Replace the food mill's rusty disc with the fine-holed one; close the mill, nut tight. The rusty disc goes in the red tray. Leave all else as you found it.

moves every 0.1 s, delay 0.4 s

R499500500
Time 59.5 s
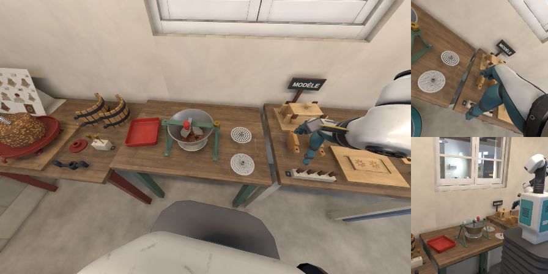C553 R578593310500600500519500598096t515488623i521606624m504606625r487607622l472604602e595486238 E511551

hold
Ri501500500r500489501l500498501
Ri502500500m501500500r500458494l502476507
Rm502500500r502436467l506446496
Rm502500500r503447447l507438468
Ri501500500r502475452l504461454
Rl501487464
Rl501500485
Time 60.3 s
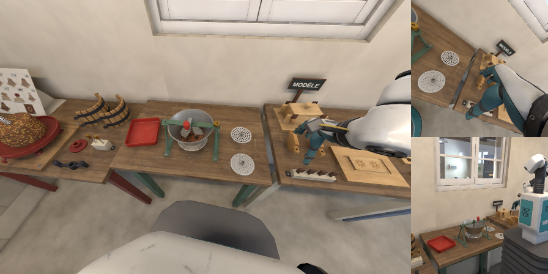C553 R578593310500600500519500598096t515488623i522605624m504606625r487592623l472599605e595486238 E511551

Rr500500498l501500497
R498498500l501500498e499497500
R499492500e499491500
R499483500l500500498e500484499
R500476499l500500498e503480495
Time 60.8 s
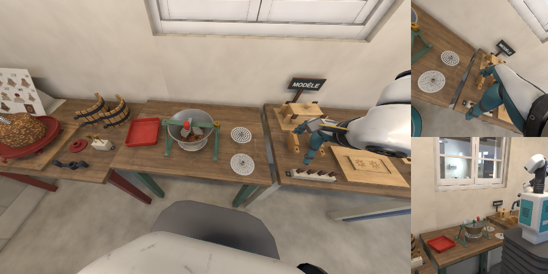C553 R578593310500600500519500598096t515488623i524605624m506606625r490540567l478539563e595486238 E511551

R500472499e507481491
R500474500e506481493
R499477500e503481496
R499479500e501480498
R499481500e500479500
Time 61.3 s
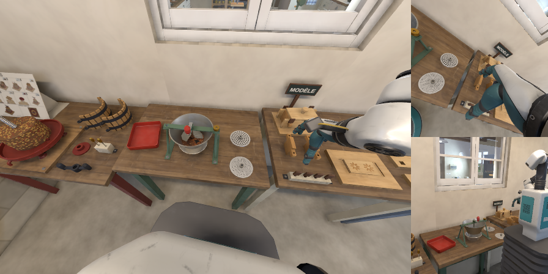C552 R579592311500600500519500598096t515488623i524605624m506606625r490540567l478539561e596488238 E511551

R499481500501500500500e499479501
R499479500e500479499
R499480499e499478500
R499485499e494476508
R498493500e495485508
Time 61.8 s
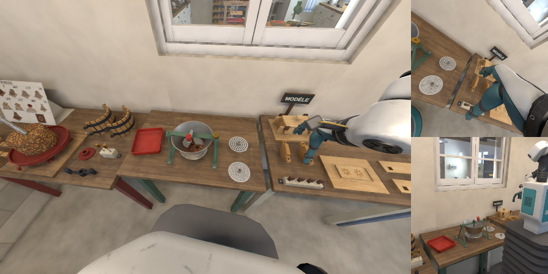C552 R579592313500600500519500598096t515488623i524605624m506606625r490540567l478539560e597489238 E511551

Re498495503
hold
hold
hold
hold
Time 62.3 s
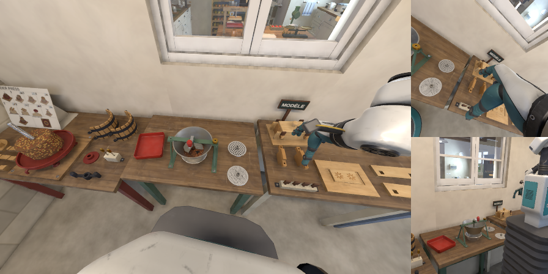C551 R579594313500600501519499598096t515488623i524605624m506606625r490540567l478539560e595487240 E511551

B498503506
B493508518
B488514532
B482520545
B477525556
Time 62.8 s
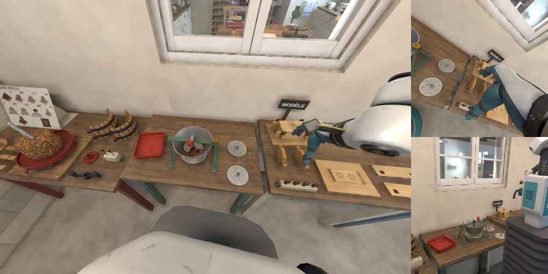C551 R579593313500600501519499598096t515488623i524605624m506606625r490540567l478539560e595487240 E511551

B474528564
B472530571
B471531573
B471531573
B473530569
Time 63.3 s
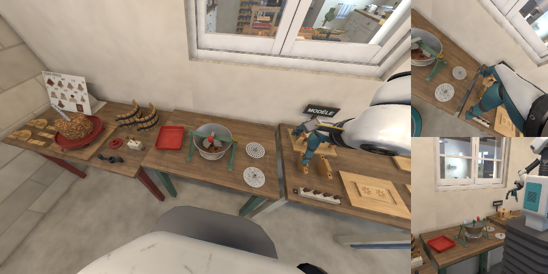C551 R579593313500600501519499598096t515488623i524605624m506606625r490540567l478539560e596486239 E511551

B476526561
B479522552
R501501500 B484517540
B490512527
B496506512
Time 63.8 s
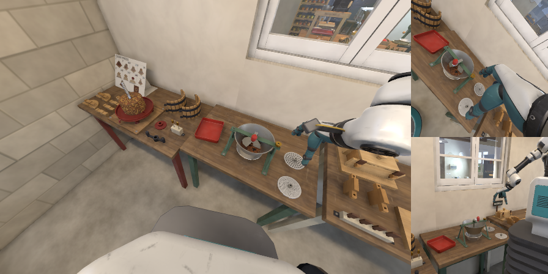C551 R580593313500600501519499598096t515488623i524605624m506606625r490540567l478539560e598487239 E511551

hold
hold
hold
hold
hold
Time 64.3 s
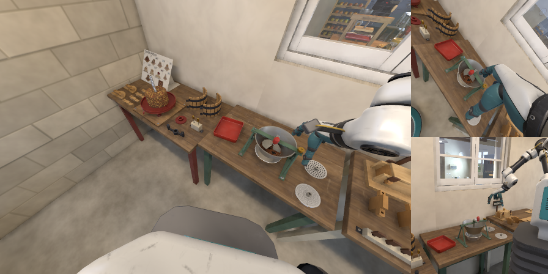C551 R580593313500600501519499598096t515488623i524605624m506606625r490540567l478539560e596487241 E511551

E495499
E474497
E442494
E410491
E388488
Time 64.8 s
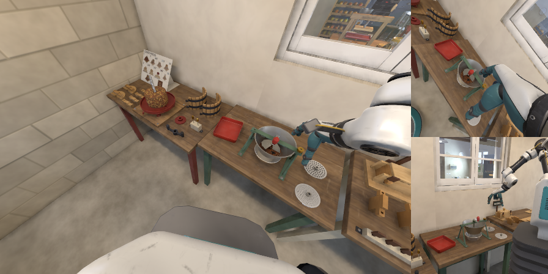C551 R579593313500600501519499598096t515488623i524605624m506606625r490540567l478539560e595487241 E511551

E384487
E399489
E429492
hold
hold
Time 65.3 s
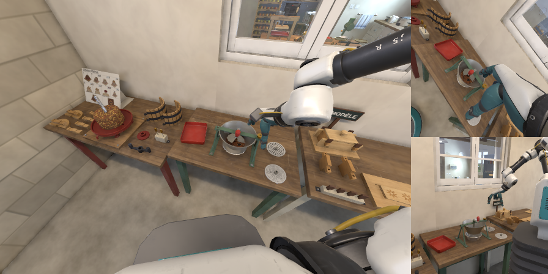C549 R541594336499600501480499598096t515488623i524605624m506606625r490540567l478539560e584487275 E489549

hold
hold
hold
hold
hold
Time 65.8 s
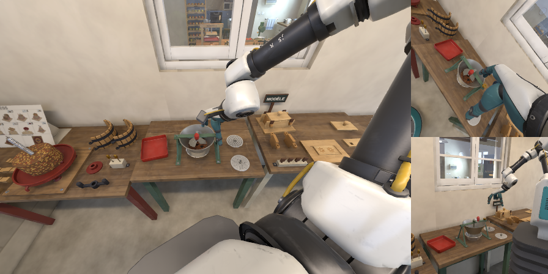C547 R507595343499600500451499587096t515488623i524605624m506606625r490540567l478539560e566488297 E471547

hold
R498500499499501501500
R496500499498503503500
R495500499497505506500
R493500498495506508500
R491498498494508510500
R489497498492511512500
R487496498491513514500
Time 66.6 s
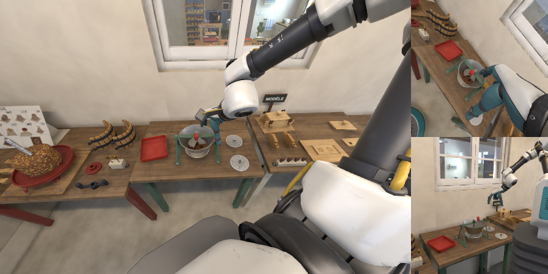C547 R506595343496600498454500589096t515488623i524605624m506606625r490540567l478539560e566489298 E471547

R486496499489514516500
R485494500487515519500
R485492502486517520500
R485489504484519522500
R484486506482520524500
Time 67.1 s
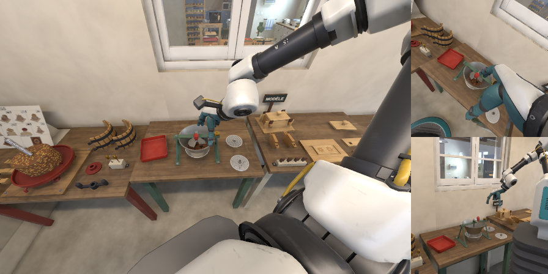C547 R500593341473596488471504596096t515488623i524605624m506606625r490540567l478539560e571493299 E471547

R485484509481522526500
R488483512479523527500
R490481515477523528500
R494480519475524529500
R498479524474525531500
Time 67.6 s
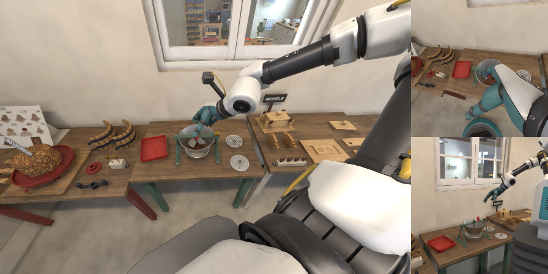C547 R490587343433571479498527596096t515488623i524605624m506606625r490540567l478539560e583504303 E471547

R502480527472525532500
R508482531470525534500
R514485533469525535500
R520489535467526536500
R524493535465525537500
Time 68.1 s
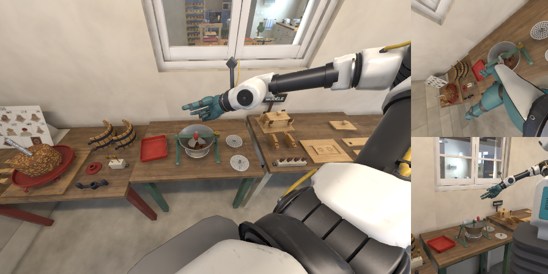C547 R486574355402517497510570571096t515488623i524605624m506606625r490540567l478539560e595521304 E471547

R527496535463524540500
R528499531463523541500
R526502526465520539500
R522502520466518538500
R518502515468516536500
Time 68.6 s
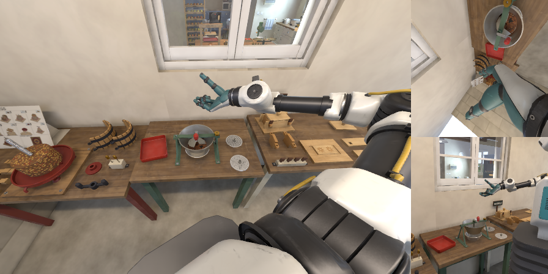C547 R497565375418468548473595518096t515488623i524605624m506606625r490540567l478539560e605545303 E471547

R514503512469514534500e498532493
R513505511470513533500e496532494
R514509511469515534500
R519514515468518534500
R524519520468521533500
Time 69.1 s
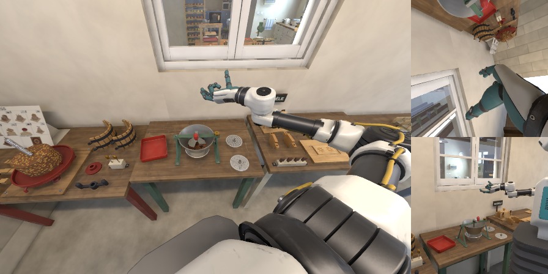C547 R512566389467473590417554486096t515488623i524605624m506606625r490540567l478539560e607566298 E471547

R528524525470524530500
R529529526473525527500
R528533524475524523500
R526536521476524521500
R520538516478523519500
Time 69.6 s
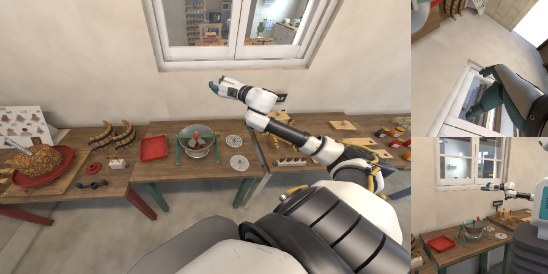C547 R524575398502520598401490504096t515488623i524605624m506606625r490540567l478539560e603583296 E471547

R511538511479520517500
R504538507479518515500
R497536503479516514500
R490533500480514514500
R485530497480512513500
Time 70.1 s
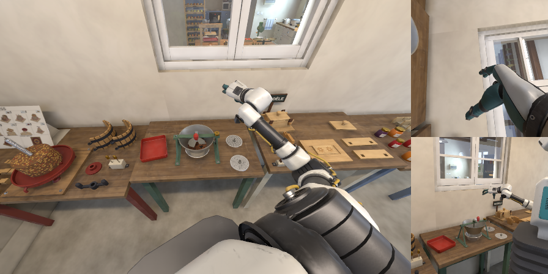C547 R537594408520562576420466550096t515488623i524605624m506606625r490540567l478539560e587603299 E471547

R481527494482510511500
R479523493483508509500
R478519492484507508500
R477515491486506507500
R479512491488504506500
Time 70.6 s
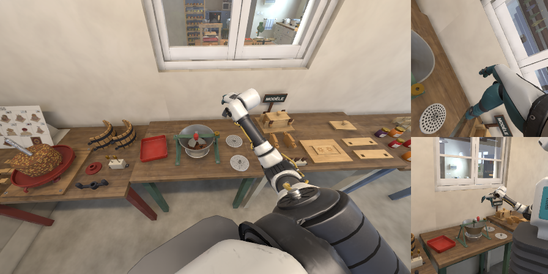C547 R534615408515592536449476583096t515488623i524605624m506606625r490540567l478539560e568612304 E471547

R481510492490503505500
R484507493492503504500
R487505493493502503500
R490504494495501502500
R493502497497501501500
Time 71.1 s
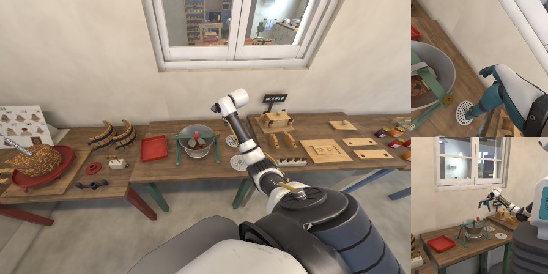C547 R522624402504599510461493592096t515488623i524605624m506606625r490540567l478539560e553615308 E471547

hold
hold
R500500498
hold
Rt500502501i500497501m500498500
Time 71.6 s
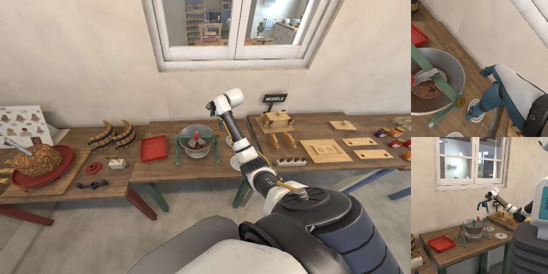C547 R517627400500600500464500593096t515488623i524605624m506606625r490540567l478539560e547615310 E471547

R499505495500505500500t500512501i500485501m500488500
R498512490500512500500t500511501
R499516487500516500500t500514501i500489500m500488500
R501515487500518500500t500512500i500490500m500488500
R502513489500518500500t500512500i500489500m500488500
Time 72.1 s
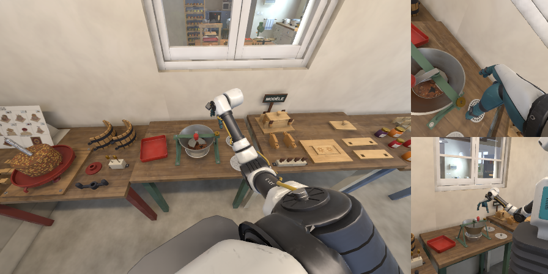C547 R517627400500600500464500593096t515488623i524605624m506606625r490540567l478539560e547615309 E471547

R502510492500517500500t500511500m500488500
R501508493500516499500t500509500i500498500m500496500r500501499l501500499
R501506494500516499500t500499500i500499500m500499500
R500504496500512500500t500507499i500494499m500495499r500500499
R499502498500506500500t501524495i499485498m500486497r500500497l500500498
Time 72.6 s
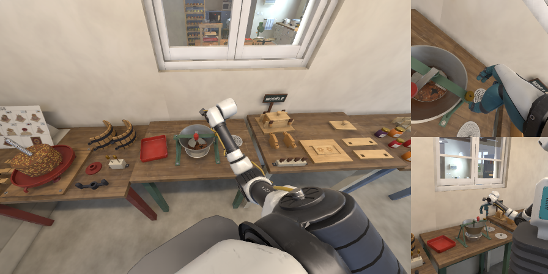C547 R517634394499600500494500600059t515509624i524582626m506585625r490540567l478539560e543621302 E471547

R499501499t500504500i500498500m500498500r500500501l500501500
Rt500494501i500505501r500500501l500500501
Rl500500501
hold
hold
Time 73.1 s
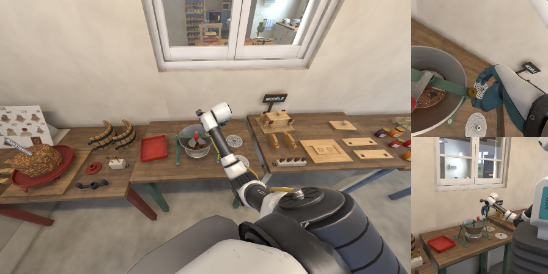C547 R518637392500600500515500599031t516526623i523571624m506573624r490540564l479539559e538623299 E471547

hold
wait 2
R499508498t500507500i500495500m500495500
R499515498
R499517498i500494500m500495500
R499513499t500502500i500498500m500499500
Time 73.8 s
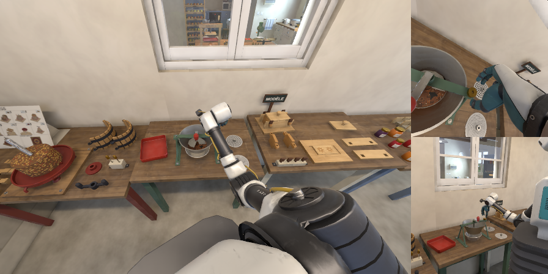C547 R518637392500600500515500599050t515515625i523579626m506579625r490540566l478539560e537623299 E471547

R499509499t500511498i500494499m500495499r500500499l500500499
R499504499t500501500i500498500m500499500r501500500l501500500
R500502499t501511498i500493499m500494499r500500499l501500499
Rt500496500i500501500m500500501r500500501l500500501
Rt500496500
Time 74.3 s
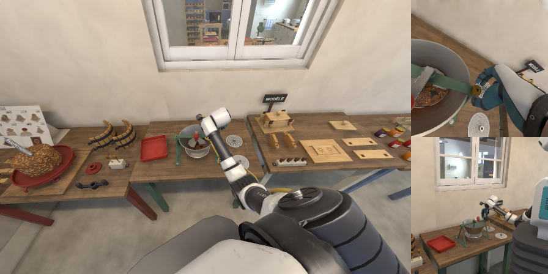C547 R518644392500600500515500599037t515521625i523573626m506574625r490540566l478539560e538625297 E471547

Rt499494501
Rt500503501i500496500m500495500
Rt500504500
Rt500506500m500494500
Rt500506500i500495500m500499500
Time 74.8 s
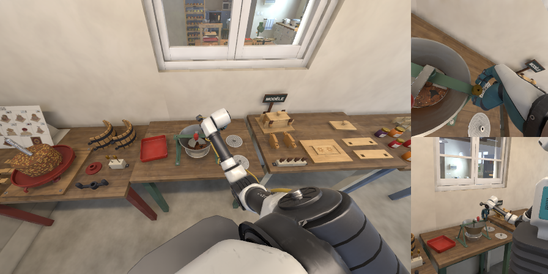C547 R518644392500600500515500599032t515524624i523571625m506571626r490540566l478539560e538625297 E471547

Rt499500500i500499500m500499499
Rt501514496i499493498m500492497r500500498l501500498
Rt503528489i498487495m500485493r500500497l501500497
Rt503528489i498486495m500485494
Rt503528489i498486495m499485494r500500497l501500497
R499499499500495500500i498486496r500500497
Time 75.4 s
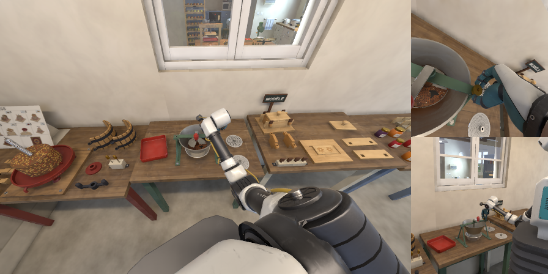C547 R518644392500600500515500599025t515527625i524567626m506567626r490540566l478539560e538625297 E471547

R499499499500490500500l501500498
R499499499501484500500t502527490r500500497l500500498
R499499499501479500500
R499499499500475500500r500500497l500500498
R499499499500476500500
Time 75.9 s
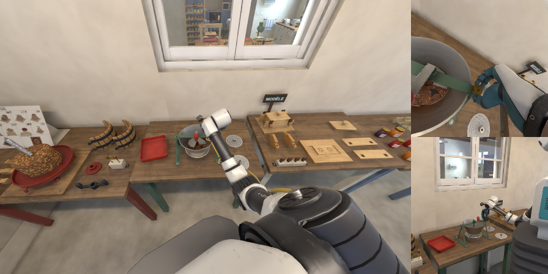C547 R518644392500600500510500599021t516529624i523566625m505565625r490540562l479539556e539625296 E471547

R499499499500485500500r500501498l500501498
hold
hold
R499499499500492500500t502529488i498484495m501485494r499501499l500501499
R499499499500482500500t502530488
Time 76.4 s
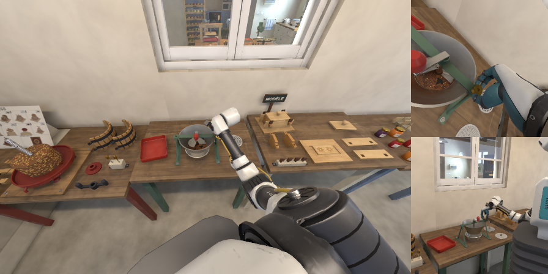C547 R518644392500600500472500596021t516529624i523566625m505565625r491540558l479539553e549623297 E471547

R499500499500468500500t502528489i498485495l500501499
R499500499500457500500t501521493i499489497m500488496r500501499l500501499
R500500499500451500500m500489496
R500500499499449500500r500502499
R499500499499449501500t502524491i498488496m499487494
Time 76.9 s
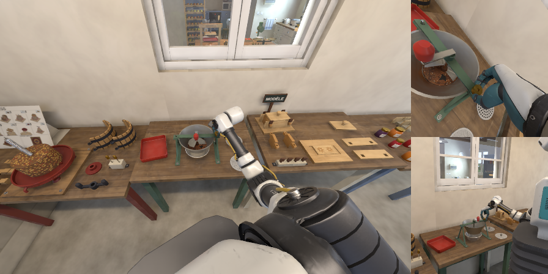C547 R518644392501600500454500589021t515529624i524565625m506565625r490541557l478541551e553622299 E471547

R499500500500450500500t503527490i497487496m499486494
R499500499500455500500t503528489i497486495m499485494
R499499499500464500500m500486494
R499499499500471500500
R499500499501474500500t501520493i499490497m500490496
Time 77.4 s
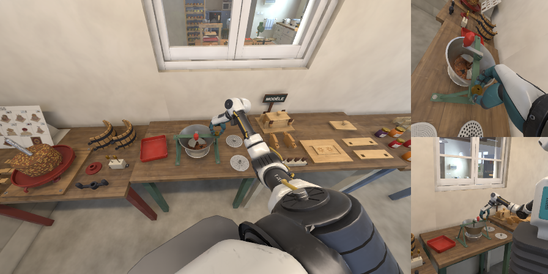C547 R518644392500600500402500519021t515529624i524565625m506565625r490543556l478542551e557610312 E471547

R499499499501477500500t501519494
R499499499500486500500t501522493
Rt501520494
Rt502522493
Rt502523492i498489497m500489496
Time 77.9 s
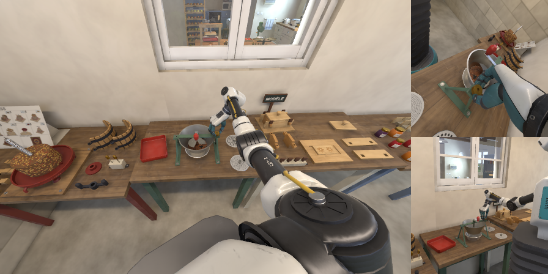C547 R518644392499600500408500460022t515529624i524565625m506565625r490543556l478542551e542595326 E471547

Rt501520494i498491498m500491497
hold
R499499498i498491497
hold
R499499498
R499499498
Rt502521493
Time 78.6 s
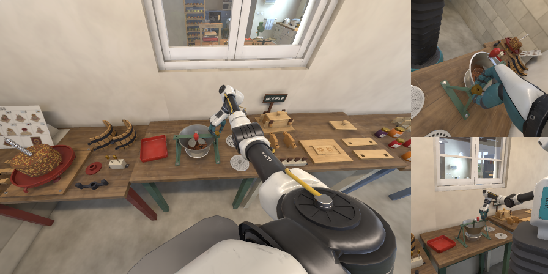C547 R518644392500600500412500452022t515528624i524565626m507565625r490543556l478542551e537589329 E471547

hold
Rt501510498i499496499m500496499
R499500498500501500500t500499500i500501500m500501500
R499500498500503500500t500497500i500503500m500503500
R499500499500505499500t500496500i500505500m500505500
R500500499500513499500t500495500i500507500m500508500r500499502l500499501
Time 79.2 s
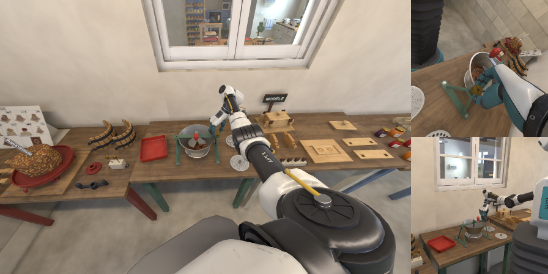C547 R518644392500600500412500453022t515528624i523565625m506565625r490543556l478542551e537589329 E471547

R500500499500523500500i500505500m500505500r500498506l501498505
R501500498501529500500r500499504l500498504
R500500498501533500500t500499500r500497505l501498504
R499500498500541501500r500498504l500499504
R499499498500548501500t500501500
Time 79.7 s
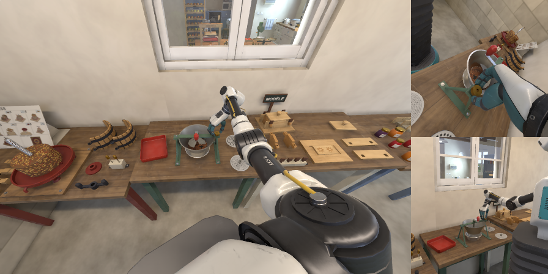C547 R518644392501600500406501466034t515522625i523571625m507571626r490542557l478541551e540594326 E471547

R499499498500551501500r500500502l500501503
R498499498500551501500r500500502l501500502
R498500498500552500500
R498500499500553500500r500501501
R498500500500554500500r500501501
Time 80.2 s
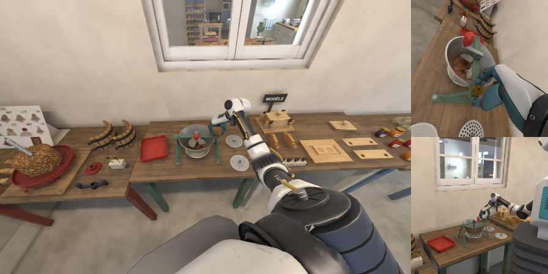C547 R518644392501600500404501529037t515521625i523572625m507572626r490539564l478539558e557610311 E471547

R499500499500555500500
R499500499500555499500
R498500500499556499500
R498500500499557499500
R498500500499557499500
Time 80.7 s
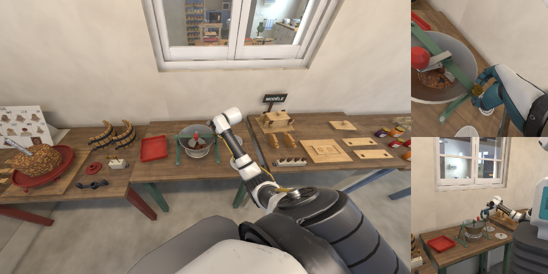C547 R518644392499600500479500598036t515522625i523572625m507572626r490540566l479539560e551623298 E471547

R498501499499557499500
R498500499499557499500
R498499499499554499500
R498498499499550499500
R499499499499544500500
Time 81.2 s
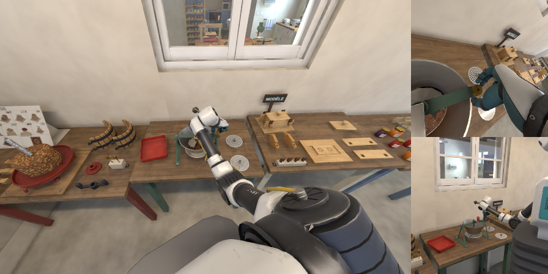C547 R518644392499600501573501569036t515522625i523572625m507572626r490540566l479539560e525622300 E471547

R500499499500527500500
R500498499500511500500
R499499498500502500500
hold
Rt500505500i500496501m500495500
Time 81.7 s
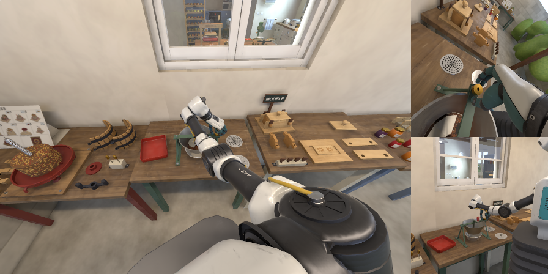C547 R518644392500600500599500487036t515522625i523572625m507572626r490540566l479539560e512602316 E471547

R499500499t500506500m500494500
R500500499500499500500i500495500
Rt500505500i500493500m500494500
R499500499500498500500t500505500i500493500m500499500
R499500499500496500500t500504499i500498499m500498499
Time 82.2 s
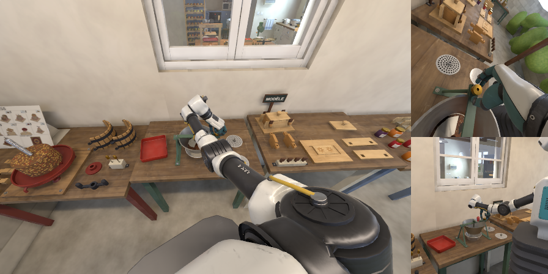C547 R518644392500600500599500483032t515524625i524571626m507570626r490540566l479539560e511599318 E471547

R499500498500492500500t501513496i499494497m499494497r500500498l500500498
R499500498501478500500t502521493i498490496m499489495r500500497
R499500499501463500500t502524491i498487496m499488495l501500497
R500499499500452500500t501523492m500488495r500500497
R500499499500447500500t501522492r500500497l501501497
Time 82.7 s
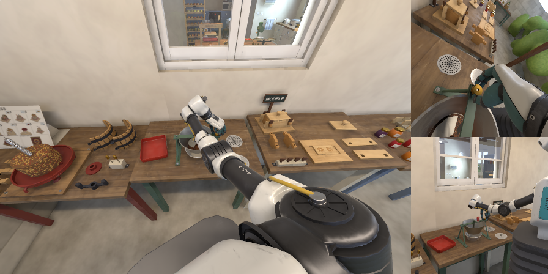C547 R518644392500600500599500488024t515528625i524567626m506567626r490540566l479539560e511600318 E471547

R500499499501444499500
R500499499501444499500m500488496r500500497l500500498
R500499499500444500500r500500497l500500498
R499499499500443500500
R499499499501443500500r500501498l500501498
